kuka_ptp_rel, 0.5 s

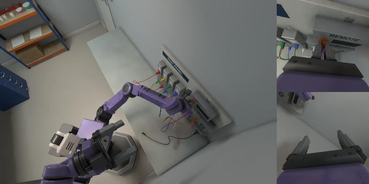R joints 157 0 104 30 90 82 -148, 405 61 784, 71 69 -16, -43 60 68, 94. L joints 131 38 74 65 35 113 24, 651 389 405, 53 49 -69, 68 -73 1, 15. Torso joints 687. Base. Camera 510 17 1235, -21 41 -89, 97 23 -12

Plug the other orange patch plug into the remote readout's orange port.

R: PTP_REL {A1 0.10, A2 0.21, A3 0.01, A4 0.31, A5 -0.02, A6 0.03, A7 0.15}
L: PTP_REL {A1 -1.25, A2 -0.98, A3 0.38, A4 -3.10, A5 0.49, A6 -1.63, A7 -0.76}
L: GRIP(0.0)
